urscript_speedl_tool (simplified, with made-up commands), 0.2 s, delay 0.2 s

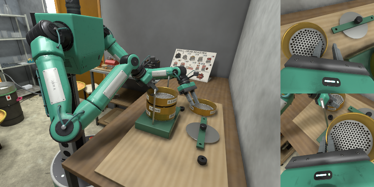R 87 295 727, 63 72 28, 41 -1 -91, 5. L 328 390 759, 40 72 -57, -82 0 -57, 34. Base. Camera 467, 1 41 91, 100 -3 0

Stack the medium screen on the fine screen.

right: speedl(in_tool([-0.012, -0.001, 0.011, 0.00, 0.00, 0.00]), a=5)
right: rq_move(255)
left: speedl(in_tool([-0.020, 0.001, 0.045, 0.00, 0.00, 0.00]), a=5)
left: rq_move(177)
set_base([0.000, 0.000, 0.00])
